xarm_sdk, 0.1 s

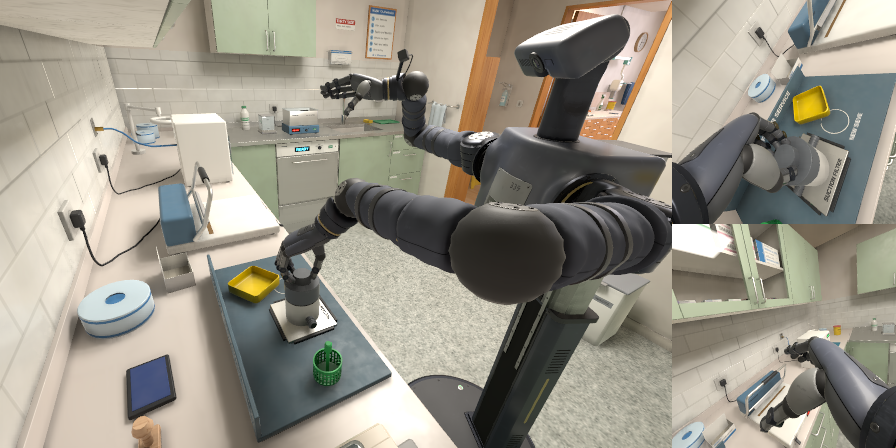R 480 -320 463, 81 28 -51, 52 -74 42, 96, tips 15 -12 123, 21 106 124, 4 106 125, -13 107 122, -28 104 102. L 564 47 140, 0 0 -100, -98 20 0, 31, tips 15 -24 124, 22 -69 126, 4 -70 126, -12 -63 122, -28 -64 110. Camera 541 604 550, -7 -89 -46, -100 6 4
right.set_servo_cartesian([480.0, -320.3, 463.4, 140.1, -48.5, 67.2])
right.set_gripper_position(850)
right.move_thumb(14.9, -12.0, 123.1)
right.move_index(21.1, 105.6, 124.2)
right.move_middle(3.9, 106.3, 125.3)
right.move_ring(-12.5, 106.7, 121.6)
right.move_little(-28.2, 104.4, 102.2)
left.set_servo_cartesian([564.4, 47.1, 139.6, 180.0, -0.2, -101.7])
left.set_gripper_position(273)
left.move_thumb(15.2, -23.8, 123.9)
left.move_index(21.7, -68.9, 125.5)
left.move_middle(3.9, -70.4, 125.7)
left.move_ring(-12.3, -62.8, 121.7)
left.move_little(-28.0, -64.3, 109.6)

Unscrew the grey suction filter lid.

right.set_servo_cartesian([479.4, -320.0, 463.7, 140.1, -48.5, 67.2])
left.set_servo_cartesian([565.2, 49.2, 139.5, 180.0, 0.3, -74.8])
left.set_gripper_position(142)
left.move_thumb(18.1, -54.2, 113.3)
left.move_index(20.3, -49.3, 119.2)
left.move_middle(4.2, -57.9, 121.3)
left.move_ring(-12.4, -63.6, 121.7)
